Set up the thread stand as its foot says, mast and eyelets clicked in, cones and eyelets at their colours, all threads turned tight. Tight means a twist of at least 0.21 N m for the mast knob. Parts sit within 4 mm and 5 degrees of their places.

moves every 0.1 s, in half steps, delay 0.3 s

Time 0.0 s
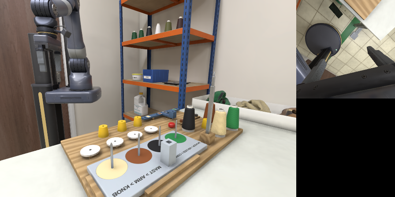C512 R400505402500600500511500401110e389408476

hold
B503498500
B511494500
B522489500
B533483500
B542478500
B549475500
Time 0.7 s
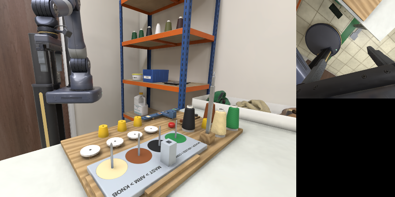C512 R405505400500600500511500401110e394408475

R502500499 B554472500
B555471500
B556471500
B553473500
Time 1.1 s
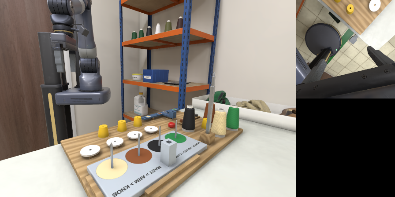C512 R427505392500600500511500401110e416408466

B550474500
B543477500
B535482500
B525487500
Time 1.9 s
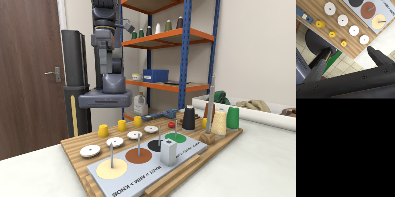C512 R465505378500600500511500401110e453408452

hold
hold
R506528493500510500460
R511560483500524500500
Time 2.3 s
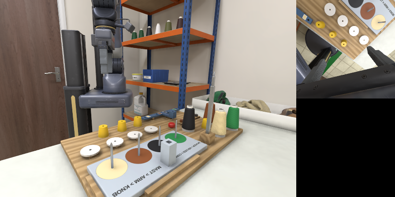C512 R464505378500600500511500401110e453408452

R515592473500546500500
R518614468500566500500
R519622465500576500500
R521620464498580501500
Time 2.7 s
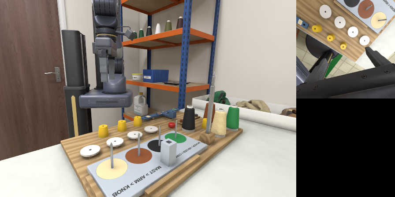C512 R466517375500600500492500400092e455412444

R519618467498574501500
R516612470500564500500
R512590481500544500500
R507558491498522501500
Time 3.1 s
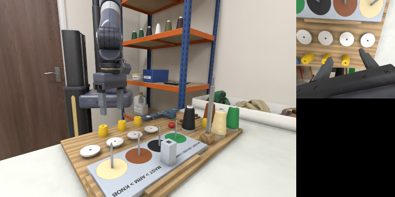C512 R470544367499600500439500421070e460424423

R502526499
hold
R501498502499500498500
hold
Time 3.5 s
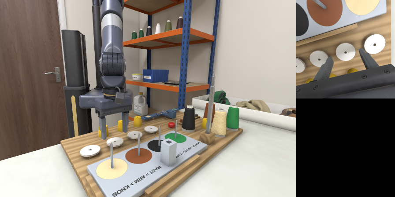C512 R472558364499600500423500436070e463433414

hold
hold
hold
R499498503
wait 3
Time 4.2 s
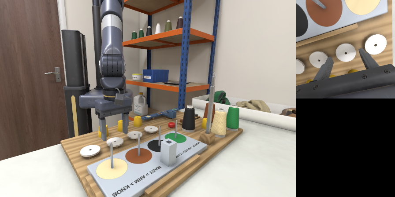C512 R472558364500600500423500436070e462432414

R501512502
R499526503
R499528503
R501522502
R501512502
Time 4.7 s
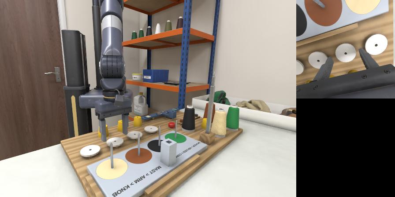C512 R472561364500600500423500436070e463434413

R500504500
hold
R501498502501500502482
R501498502
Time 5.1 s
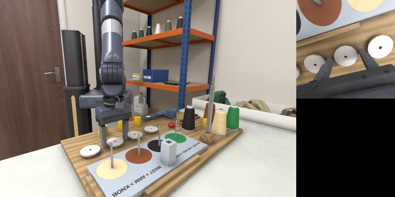C512 R472564364500600500423500436070e463436411

hold
hold
hold
hold
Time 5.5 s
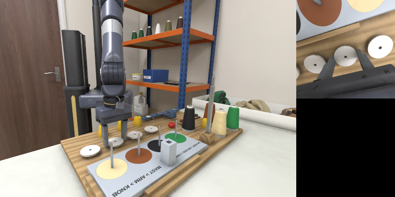C512 R472564364499600501423500436057e463436411

R500482500
R500462496
R503440480
R506424459499500498500
R509426434
R514436413
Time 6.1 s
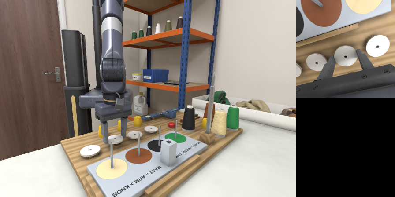C512 R472559363499600500423500436057e463432414

R515450404
R515458404
R512472418497500499500
R509490439
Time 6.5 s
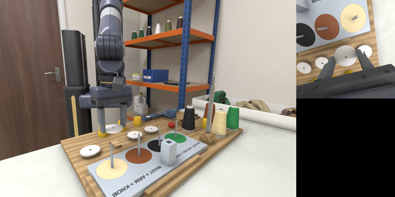C512 R474543347500600500423500436057e462435412

R505512464
R503524486
R501518497
hold
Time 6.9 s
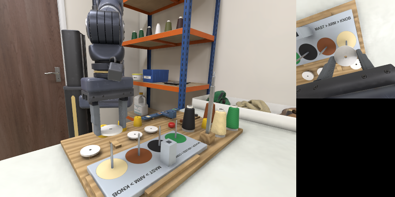C512 R477539331500600500423500436057e463444405

hold
hold
R501508502501500502500
R503516501501500504500
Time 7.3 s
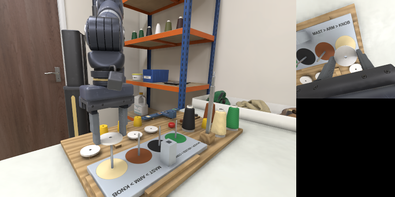C512 R477543330500600500423500436057e464445404

R503518501
R501518502
R499526503
R498536501
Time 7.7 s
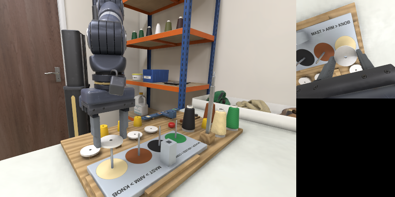C512 R477546329499600500423499436057e464447403

R500554500
R501564502
R501552502
R499532503
